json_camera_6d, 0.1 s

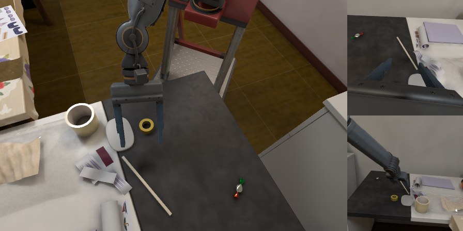R -91 71 579, 3 94 33, -99 8 -15, 95. Camera 634, 6 -48 -87
{"arm": {"position": [-0.091, 0.071, 0.579], "rotation": [0.165, 0.323, -0.932, -0.986, 0.084, -0.145], "gripper": 0.095}}

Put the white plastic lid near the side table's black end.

{"arm": {"position": [-0.140, 0.054, 0.592], "rotation": [0.241, 0.368, -0.898, -0.967, 0.168, -0.191], "gripper": 0.095}}
